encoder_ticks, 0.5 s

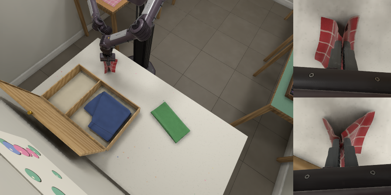R joints 15 27 -61 96 -44 -63 62, 342 -37 100, 19 8 -98, -68 73 -7, 7. L joints 70 14 -119 78 -47 -8 16, 415 31 100, -2 -12 -99, 67 -73 7, 3. Torso joints 944. Base. Camera 937 681 1208, -39 -19 -90, -59 80 9
2216,2358,1357,3146,1549,1331,2756,7,2844,2211,692,2931,1514,1958,2226,3,944,0,0,2048

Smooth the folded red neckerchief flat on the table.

2312,2358,1362,3142,1431,1349,2657,7,2867,2302,739,3025,1541,1879,2379,0,944,0,0,2048
